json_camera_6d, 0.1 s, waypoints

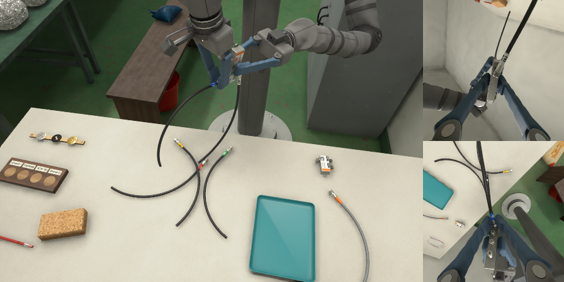R 19 -147 738, 16 52 84, -65 -58 48, 10. L 55 -182 731, -76 44 -48, 63 70 -35, 16. Camera 753, -4 -62 -78
{"right": {"position": [0.019, -0.147, 0.738], "rotation": [-0.742, 0.623, -0.247, -0.652, -0.584, 0.484], "gripper": 0.010}, "left": {"position": [0.055, -0.182, 0.731], "rotation": [-0.183, 0.567, 0.803, 0.629, 0.696, -0.347], "gripper": 0.016}}

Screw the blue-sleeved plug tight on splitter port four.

{"right": {"position": [0.019, -0.147, 0.738], "rotation": [-0.741, 0.624, -0.247, -0.651, -0.580, 0.490], "gripper": 0.000}, "left": {"position": [0.049, -0.188, 0.736], "rotation": [-0.012, 0.733, 0.680, 0.648, 0.524, -0.553], "gripper": 0.000}}
